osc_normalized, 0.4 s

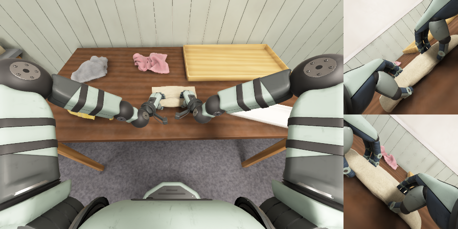R 554 -54 28, 42 25 -88, 90 6 44, 35, tips 13 14 105, 17 62 106, 4 62 105, -11 61 102. L 544 47 28, 45 -28 -84, -86 12 -50, 32, tips 13 -15 104, 18 -62 105, 4 -58 105, -11 -55 102. Base. Head 0 55. Camera 126 0 524, 57 0 -82, 0 -100 0

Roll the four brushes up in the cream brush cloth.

[0.002, 0.003, -0.008, -0.001, 0.025, 0.001, 0.62, -0.001, 0.041, -0.002, 0.000, -0.029, -0.006, 0.000, -0.018, 0.000, 0.000, -0.017, 0.001, 0.000, 0.000, 0.000, 0.000, 0.000, 0.000, 0.56, 0.000, 0.000, 0.000, 0.000, 0.000, 0.000, 0.000, 0.000, 0.000, 0.000, 0.000, 0.000, 0.000, 0.000, 0.000, 0.000, 0.000]
